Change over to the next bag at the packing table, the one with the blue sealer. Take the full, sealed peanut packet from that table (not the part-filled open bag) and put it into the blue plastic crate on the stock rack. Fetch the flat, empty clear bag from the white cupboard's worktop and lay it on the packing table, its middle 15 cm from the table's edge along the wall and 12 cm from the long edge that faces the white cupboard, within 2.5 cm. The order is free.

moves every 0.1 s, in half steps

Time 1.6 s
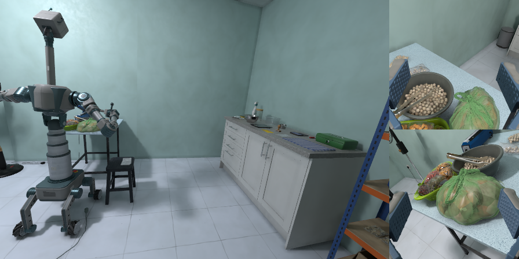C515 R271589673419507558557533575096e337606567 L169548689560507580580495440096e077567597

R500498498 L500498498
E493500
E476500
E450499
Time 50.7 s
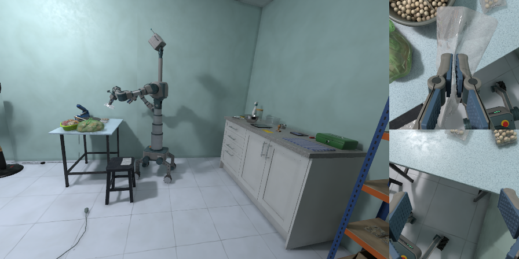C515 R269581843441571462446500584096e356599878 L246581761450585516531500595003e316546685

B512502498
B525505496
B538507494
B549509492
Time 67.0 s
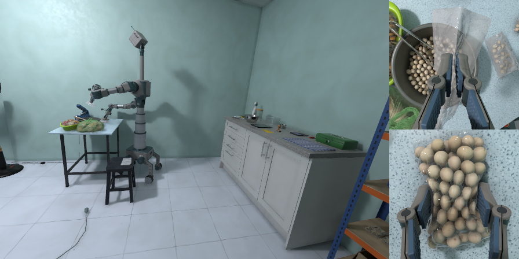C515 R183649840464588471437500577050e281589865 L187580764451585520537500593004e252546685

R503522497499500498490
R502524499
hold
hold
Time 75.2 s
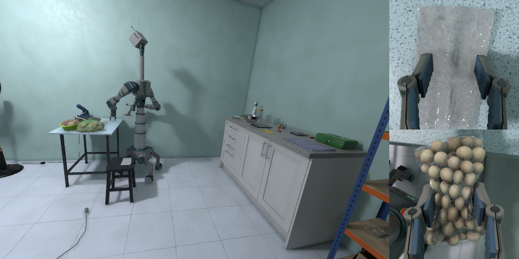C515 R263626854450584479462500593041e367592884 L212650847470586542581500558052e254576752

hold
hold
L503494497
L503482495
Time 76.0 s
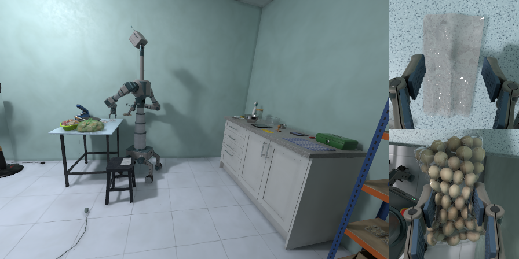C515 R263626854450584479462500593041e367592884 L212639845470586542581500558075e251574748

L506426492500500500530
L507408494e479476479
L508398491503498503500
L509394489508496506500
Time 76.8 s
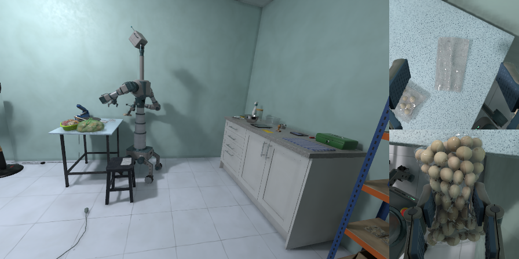C515 R263626854450584479462500593041e367592884 L215599841460577549578500563096e243564735

L507430489511496509500
L505454494506498507500e500498492
L503474497503498503500
L504488499
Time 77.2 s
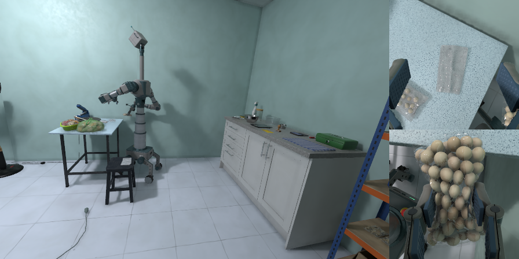C515 R263626854450584479462500593041e368592884 L216591840456573552577501564096e242563733

hold
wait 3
L501498496
hold
hold
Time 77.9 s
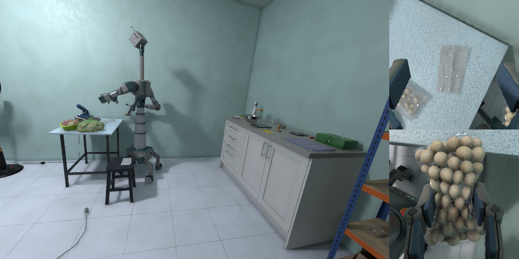C515 R263626854450584479462500593041e368592884 L216591840456573552577501564096e242563733

hold
B497500500
B490499501
B480497503
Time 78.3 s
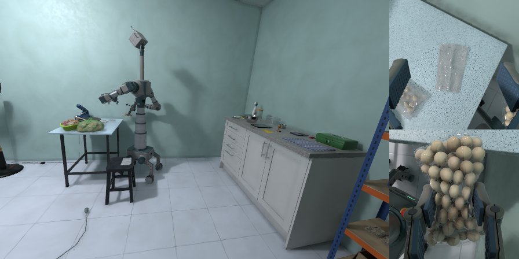C515 R265626854450584479462500592041e369592884 L218591840456574552576500564096e244563732

B470495504
B461494504
L506494498 B454493505
B447492506
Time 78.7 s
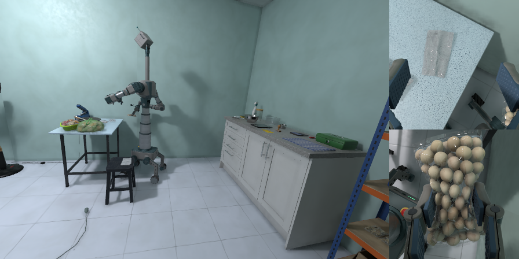C515 R283626854451584479461500592041e384592885 L235591839455573551576500565096e261563732

B441491507
B437490507
R504496499 B434490507
B432490508
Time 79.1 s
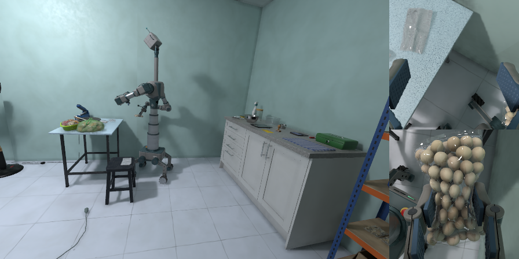C515 R310626854451584478459500591041e409592887 L263590837454573550574501567096e289563731

B432490508
B432489508
B435490507
B439491507
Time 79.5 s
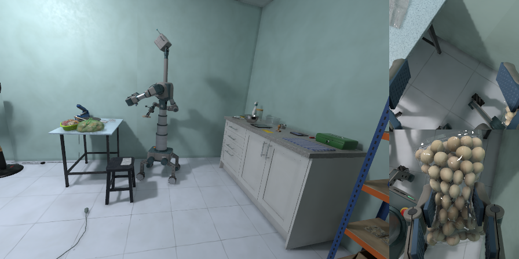C515 R337626854451584476456500590041e436592890 L291590837453573549573501569096e320563731

B444492507
B451492506
B458494504
B466495504
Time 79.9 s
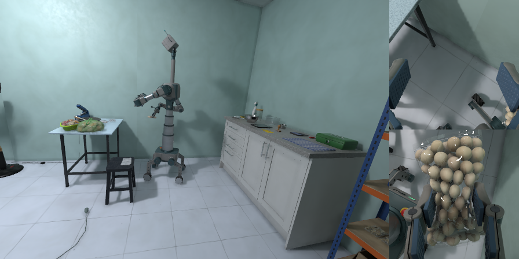C515 R357626855452584476455500589041e456592892 L311590837452573548571501570096e343563732

B476496503
B485498502
hold
B499504505
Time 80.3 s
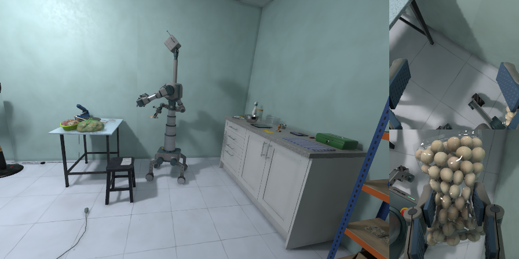C515 R362626855452584475454500589041e463592893 L316590837452573548571501570096e351563731

B500509514
L503496495 B500516523
B500522532
B498529541
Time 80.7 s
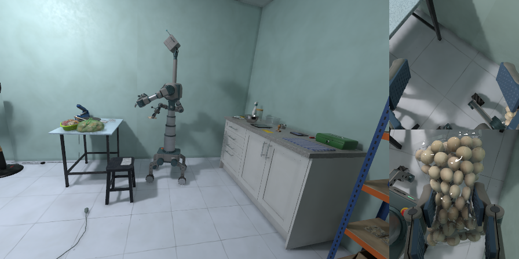C515 R358626842454584471447501585041e457592888 L313591820448574544565501576096e355563720

B497534550
B497538557
B497542563
B496547569
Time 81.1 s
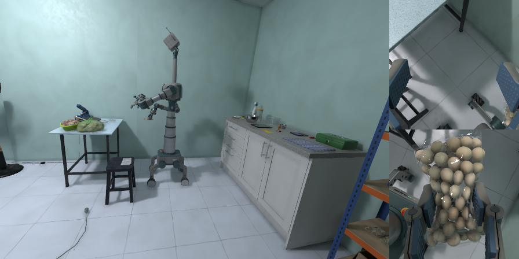C515 R352626810460584464433500575041e443592874 L312591780441573534551501586096e371563691

B495550574
B494552578
B494554581
B494555582
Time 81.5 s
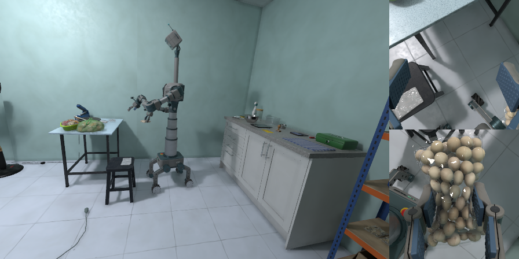C515 R354626768469584456418500557041e427592852 L322591730435573520529500596096e399563657

B494555582
B494555582
B494554579
B494552576
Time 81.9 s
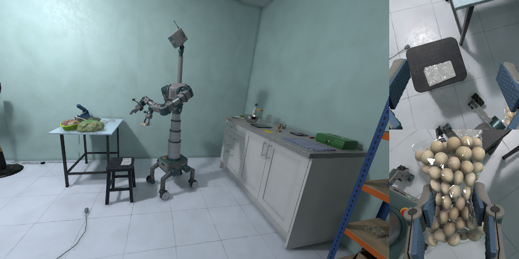C515 R367626726481584450407500536041e417592826 L345591682432573504506500600096e436563630

B495549572
B496545568
B496541562
B497536555
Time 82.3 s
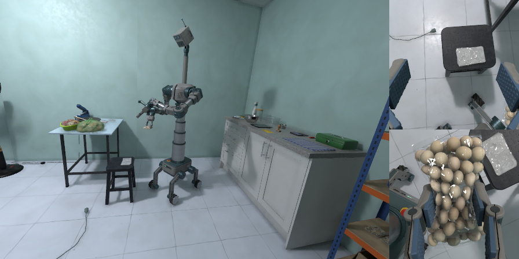C515 R384626695491584447401500516041e414592802 L371591647433573490486500599096e472563615

B498531546
B498526538
B498521530
B499514521
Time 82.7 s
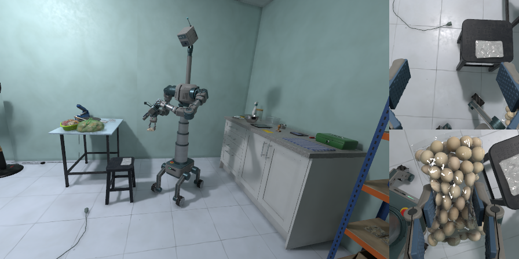C515 R396626680497584446400500506041e414592788 L389590631434573483475500597096e494563609

B500507511
R496498504499500499500 B501502505
B505501506
B512502512
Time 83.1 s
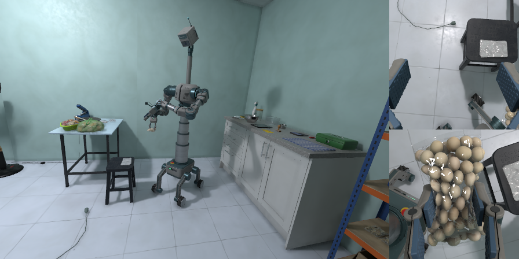C515 R397626677499584446400500503041e413591785 L390590628435573481473501596096e498563608

B519503519
B525505527
B530507534
B536508541
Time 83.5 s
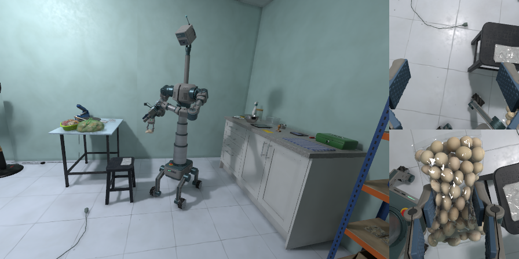C515 R396626658503584446400501495041e404592769 L394591609437574475464501593096e503563599

B541508547
B546509552
B551511557
B556512563
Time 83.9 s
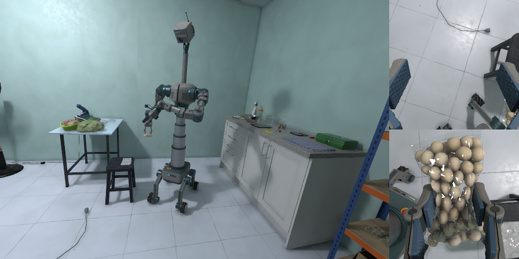C515 R399626625512584447402501479041e390592737 L405590576442573465450501586096e515563585

B559513567
B562515571
R505496502 B565516574
B568517577
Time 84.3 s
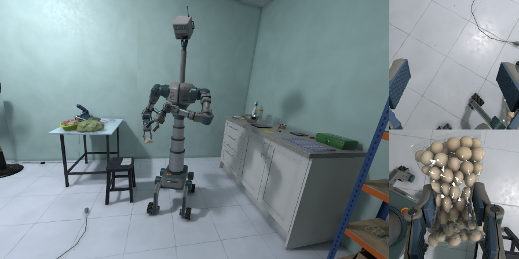C515 R412626583523584451409501458041e380592692 L429590536450573454432501574096e533563569

B570517580
B571517581
B571517581
B572518582
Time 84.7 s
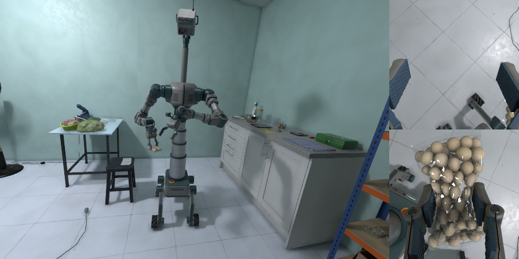C515 R438626539534584458422501437041e380592637 L465591498463574443417501555096e558563555

B572518582
B571517581
B570517579
B567517576
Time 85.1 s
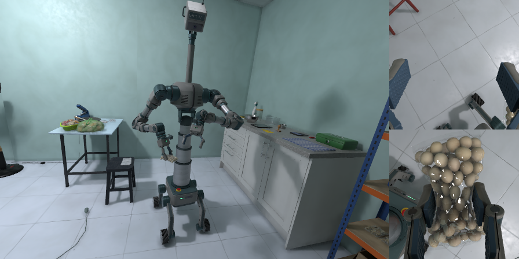C515 R473626503543584468439501420041e392592585 L509591469478574436406500534096e586563548

B565516574
B562515571
B559514568
B555512563
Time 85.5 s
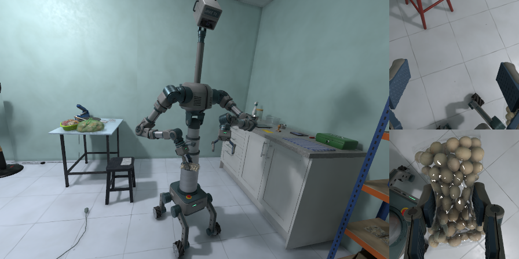C515 R509626480549584477457501410041e414592542 L552591455491574433401500513096e611563547

B551511558
B546510552
B541509546
B535507540
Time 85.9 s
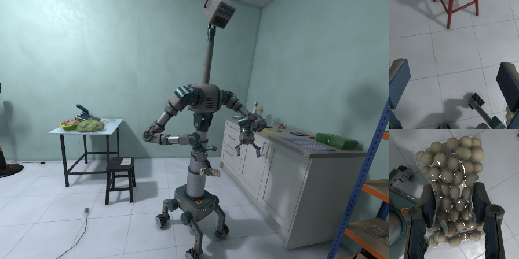C515 R538626468552584485472501404041e436592513 L584591449502574432400500498096e629563550

B529506533
B524505527
B518504520
B511502513
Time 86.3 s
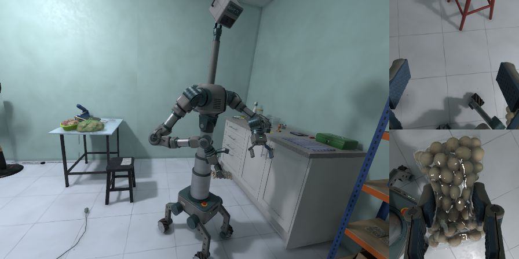C515 R553626464553584489479501402041e449592500 L600591449507574433400500491096e639563552

B505501506
B503498504
B504495509
B508491517
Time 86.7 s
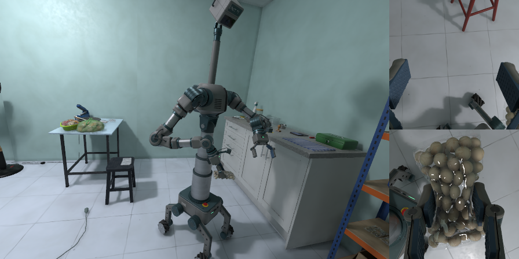C515 R555626463553584490481500402041e451591496 L603590449509573432401501488096e640563553

B512487525
B517483532
B521480540
B524477547
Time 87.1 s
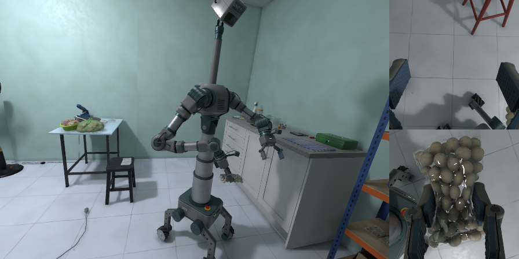C515 R566626455554584496492500400041e458592479 L615590446516573434403500478096e640563553

B528474554
B531471560
B534469565
B537467570
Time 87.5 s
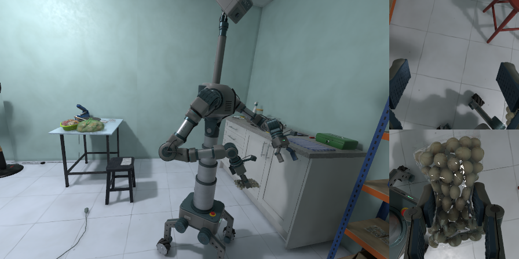C515 R586626444554584506510500401041e475592449 L636590444528573438408501460096e641563554

B539465574
B540463577
B542462580
B544461583
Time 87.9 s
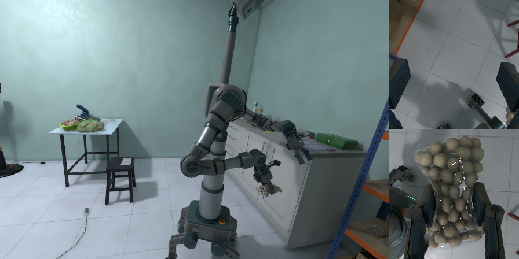C515 R614626435551584518533500406041e504592415 L662590447541573446420501440096e642563555

B545460584
B545460584
B545460584
B543461582
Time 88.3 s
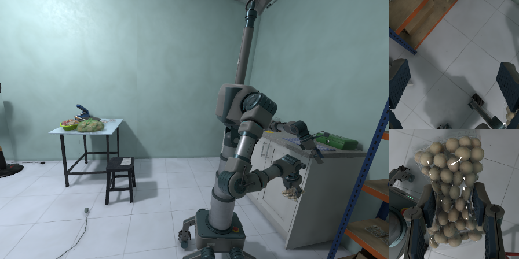C515 R646626433545584531556501417041e545592387 L690591457553574458438501422096e643563557

B542462580
B541463578
B540464575
B537466571
